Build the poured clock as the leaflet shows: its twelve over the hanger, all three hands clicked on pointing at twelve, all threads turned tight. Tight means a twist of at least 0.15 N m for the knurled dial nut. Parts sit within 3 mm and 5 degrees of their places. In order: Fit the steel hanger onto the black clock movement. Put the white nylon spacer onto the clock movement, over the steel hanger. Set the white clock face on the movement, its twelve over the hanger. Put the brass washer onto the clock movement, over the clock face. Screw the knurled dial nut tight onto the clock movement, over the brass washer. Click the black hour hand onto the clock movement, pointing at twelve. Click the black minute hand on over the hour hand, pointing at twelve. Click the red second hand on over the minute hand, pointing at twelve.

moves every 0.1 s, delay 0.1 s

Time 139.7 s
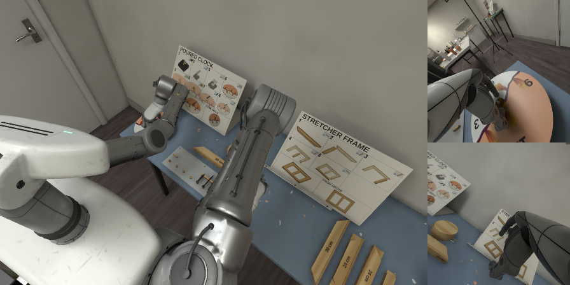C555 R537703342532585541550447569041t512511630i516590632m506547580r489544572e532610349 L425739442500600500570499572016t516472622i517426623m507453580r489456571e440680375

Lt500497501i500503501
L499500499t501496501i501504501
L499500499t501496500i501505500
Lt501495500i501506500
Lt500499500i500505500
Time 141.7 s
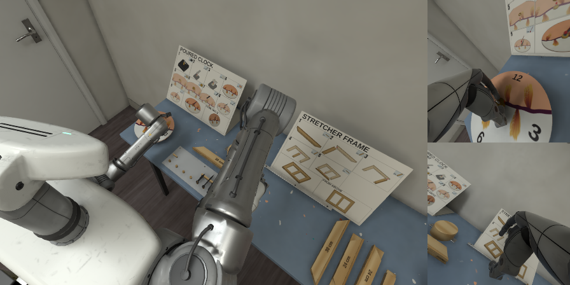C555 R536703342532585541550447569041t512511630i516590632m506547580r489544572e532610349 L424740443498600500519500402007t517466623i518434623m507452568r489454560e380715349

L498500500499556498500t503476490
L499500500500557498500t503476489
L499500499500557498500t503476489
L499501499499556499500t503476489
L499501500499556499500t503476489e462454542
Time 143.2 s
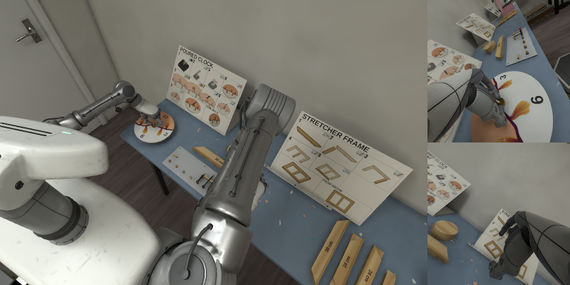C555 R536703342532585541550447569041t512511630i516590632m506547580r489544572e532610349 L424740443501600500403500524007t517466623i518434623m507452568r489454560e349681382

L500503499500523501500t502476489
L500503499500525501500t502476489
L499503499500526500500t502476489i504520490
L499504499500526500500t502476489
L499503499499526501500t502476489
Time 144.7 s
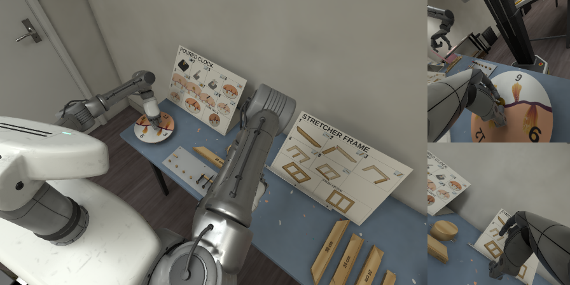C555 R536703342532585541550447569041t512511630i516590632m506547580r489544572e532610349 L425740443501600500461500592007t517466622i518433623m507452568r489454560e372673397

L499502499500509501500t502476489
L499503499500509500500t502476489
L499503499500509500500t502476489
L499502499500513500500t502476490
L499502499501519500500t502476490
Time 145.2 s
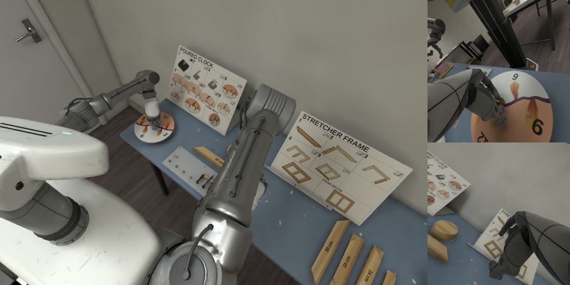C555 R536703342532585541550447569041t512511630i516590632m506547580r489544572e532610349 L425740443500600499475501597007t517466622i518433623m507452568r489454560e375672398

L500499499500495500500t502476490
Lt502476490
Lt502476489i504520491
Lt502476489
Lt502476489
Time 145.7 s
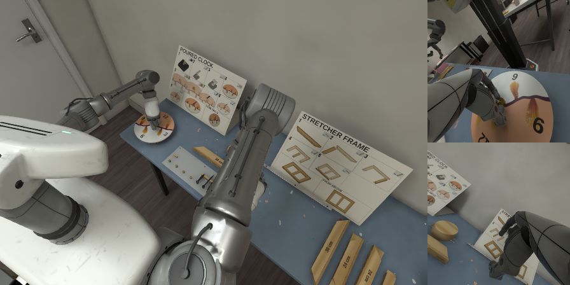C555 R536703342533585541550447569041t512511630i516590632m506547580r489544572e532610349 L425740443501600499474501596007t517466623i519434623m507452568r489454560e376672398

L500501499500504500500t502476489
L500502499501513500500t502476489
L500502499501520500500t502476489
L500502499500522500500t502476489
L499503499500523501500t502476489
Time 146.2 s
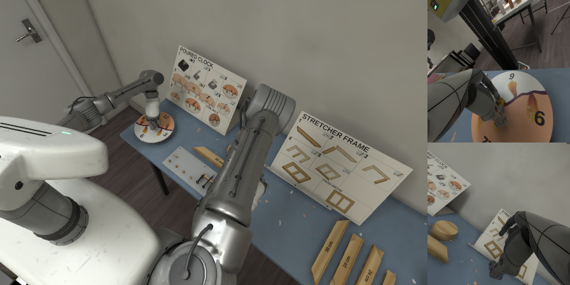C555 R536703342533585541550447569041t512511630i516590632m506547580r489544572e532610349 L425739443501600499493501600007t517466622i518433623m507452568r489454560e379671399

L499503498500523501500t502477490i504521490
L499502498501520500500t502477490
L498502499500515500500t501477490
L496502499500510500500t501477491
L496502499500508500500t501478491
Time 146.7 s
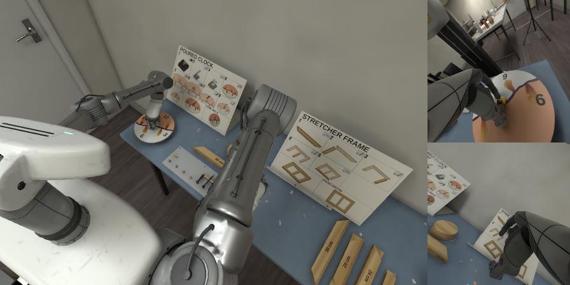C555 R537703342532585541550447569041t512511630i516590632m506547580r489544572e532610349 L426739442501600499525501597007t517465621i519433624m507452568r489454560e385669400

L496502500501508500500t501478491
L495502500501508501500t501478491i503521489
L495502500501506501500t501479491
L495503500500504500500t501479491
Lt501478490
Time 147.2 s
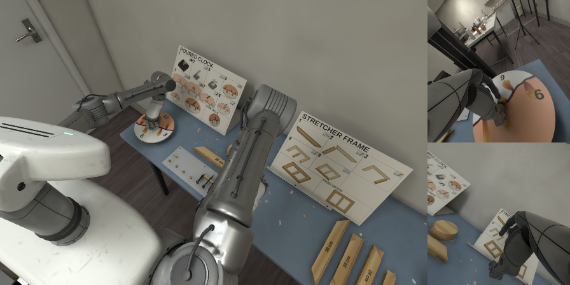C555 R537703342532585541550447569041t512511630i516590632m506547580r489544572e532610349 L426739442500600499536501593006t517465622i520433624m507452568r489454560e385669401

Lt502478490
Lt502478490
L499500500500500500500t502478490
Lt502478490
Lt502478490
L498500499t502478490
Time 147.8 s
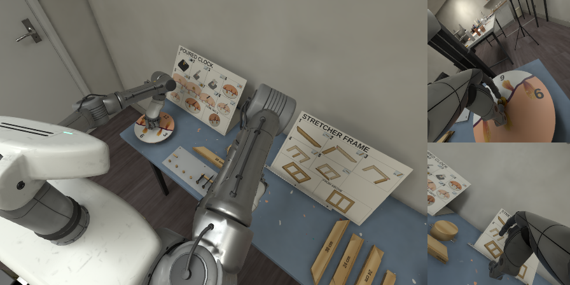C555 R537703342532585541550447569041t512511630i516590632m506547580r489544572e532610349 L426739442500600498537501593006t517464622i521433624m507452568r489454560e386669401

L499499499500500500500t502478490
Lt502478490
Lt502478490
Lt502478491
L500499498t502478490
Lt502478490
Lt502478490
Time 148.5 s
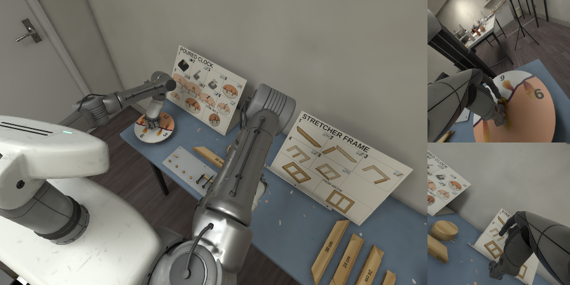C555 R536703342532585541550447569041t512511630i516590632m506547580r489544572e532610349 L426739442500600498537502593006t517464622i521433624m507452568r489454560e386669401

Lt502478490
Lt502482493i501519491
Lt501493497i500507497
Lt500501500i500499500
hold
L500499499t500501500i500498500
Lt500502500
Lt499503500i500497500
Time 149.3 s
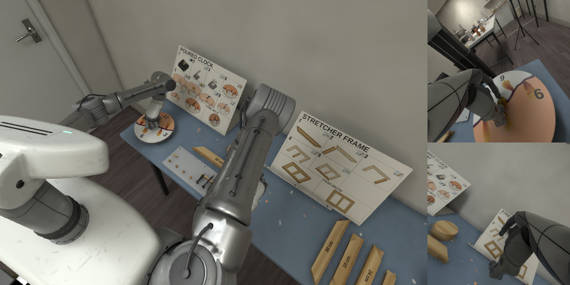C555 R536703342532585541550447569041t512511630i516590632m506547580r489544572e532610349 L426739442500600498537502593008t517466622i521432624m507452568r489454560e386669401

Lt499506500i499493500m500501503r500501503
Li498493500m500501506r500502506
Lt499504500i497497500m500500506r500503507
Lm500500507r500502507
Lm500500506r500501505
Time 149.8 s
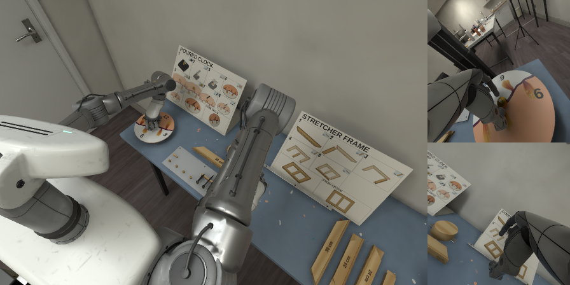C555 R536703342532585541550447569041t512511630i516590632m506547580r489544572e532610349 L426739442500600498537502593017t516472622i518425624m507452574r489457567e386669401

Lm500501505
Li500501500r500500502
hold
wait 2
L500498497
L501498497501500500500
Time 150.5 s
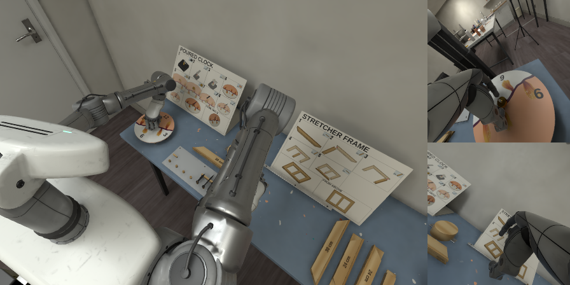C555 R536703342532585541550447569041t512511630i516590632m506547580r489544572e532610349 L426739442500600498537501593016t516472622i518426624m507453580r489457571e386669401

L501498497
hold
hold
hold
L498496499
L496492500500496500500e498491505
